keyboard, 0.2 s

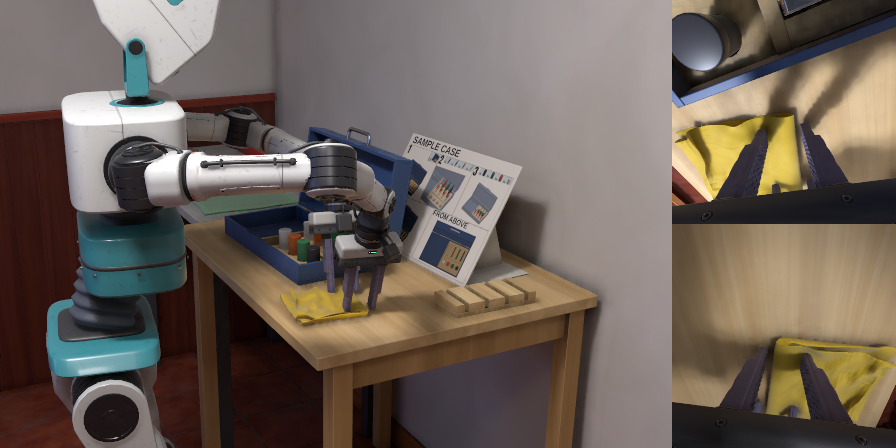R 50 722 1701, -11 95 28, -96 -3 -29, 44. L 17 724 1805, 6 95 -29, 96 3 29, 44. Base. Camera 744, 0 31 95, 100 0 0

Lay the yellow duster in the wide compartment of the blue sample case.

R> a3 f5 s1 x16 L> a4 f5 s1 x16
